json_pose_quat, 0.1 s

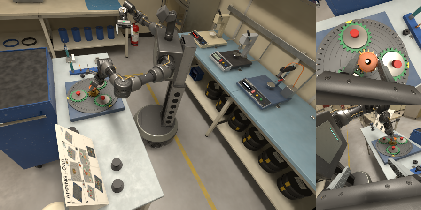R 389 -198 329, -12 87 -48, 99 16 4, 110. L 602 253 124, 48 -14 -87, -28 -96 0, 55. Base. Camera 306 1244 1093, -15 -65 -75, -99 6 14
{"right": {"position": [0.389, -0.198, 0.329], "rotation": [0.376, -0.550, -0.661, -0.345], "gripper": 0.110}, "left": {"position": [0.602, 0.253, 0.124], "rotation": [0.035, 0.956, -0.138, 0.256], "gripper": 0.055}, "base": [0.000, 0.000, 0.000]}

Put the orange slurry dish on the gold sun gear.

{"left": {"position": [0.602, 0.253, 0.119], "gripper": 0.045}}
